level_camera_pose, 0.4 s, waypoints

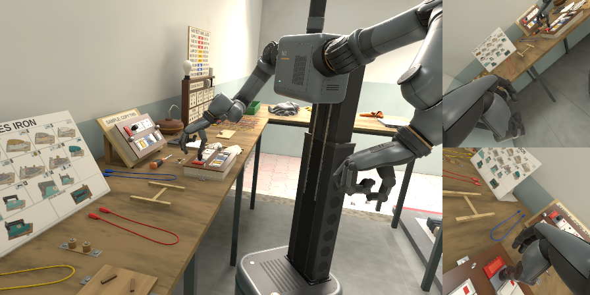R -93 369 1120, -2 100 -1, -99 -3 -16, 39, tips 17 20 123, 26 75 125, 6 75 124, -13 40 67. L 296 262 535, 0 100 0, 95 1 -32, 11, tips 17 -27 108, 26 -66 109, 6 -44 75, -13 -40 67. Base. Camera 463, 2 30 95, 100 -6 0
R477592530498600499401497484039t500500500i500500500m500500500r500500500 L574565384500600500595501468011t500500500i500500500m500500500r500500500 B500500500

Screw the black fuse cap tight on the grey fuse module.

R476589530497600500401497484050t499491501i500503500m500503500 L574565384500600500595500467012
